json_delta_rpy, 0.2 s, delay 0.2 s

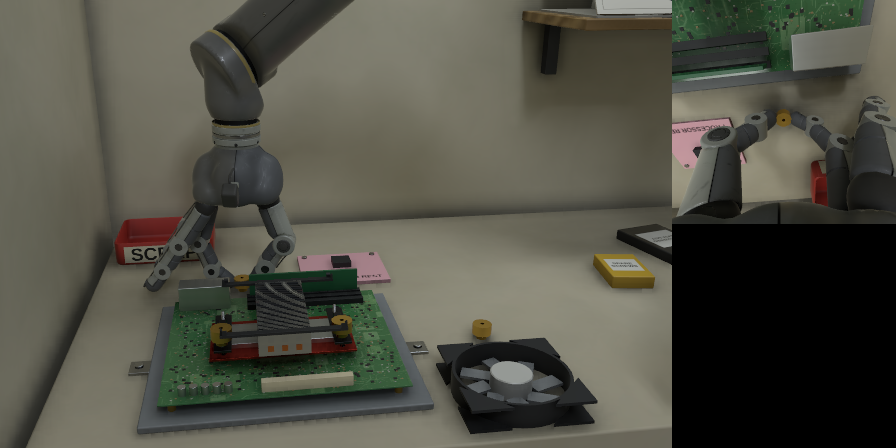R 758 58 25, 1 1 -100, 86 52 2, 16, tips 0 -22 175, 30 109 170, 0 18 178, -30 111 168. Base. Camera 202 707 398, 50 -80 -34, -85 -53 0

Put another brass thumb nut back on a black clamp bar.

{"arm": {"position": {"x": 0.1, "y": 0.1, "z": 3.2}, "grip": 0.01, "index": {"index_x": 0.0, "index_y": -1.2, "index_z": 0.8}, "ring": {"ring_x": 0.0, "ring_y": -1.3, "ring_z": 0.3}}}
